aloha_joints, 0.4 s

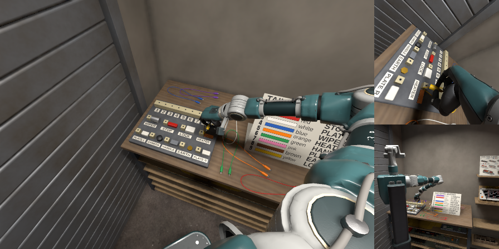R joints 77 77 -109 106 58 -24 13, 493 -324 995, 8 -14 -99, 85 53 0, 1, tips 18 35 106, 18 57 108, 7 45 63, -10 43 56, -22 42 51. Torso joints 881. Base. Head -25 52. Camera 121 -38 1595, 56 -26 -79, -42 -91 0
[1.338, 1.347, -1.899, 1.845, 1.008, -0.426, 0.222, 0.01, 0.018, 0.035, 0.106, 0.018, 0.057, 0.108, 0.007, 0.045, 0.063, -0.010, 0.043, 0.056, -0.022, 0.042, 0.051, 0.881, 0.000, 0.000, 0.000, -0.437, 0.906]

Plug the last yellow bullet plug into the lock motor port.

[1.213, 1.115, -1.749, 1.884, 0.405, -0.956, 0.886, 0.00, 0.020, 0.052, 0.096, 0.022, 0.040, 0.097, 0.007, 0.044, 0.063, -0.010, 0.042, 0.056, -0.022, 0.042, 0.051, 0.881, 0.000, 0.000, 0.000, -0.436, 0.906]
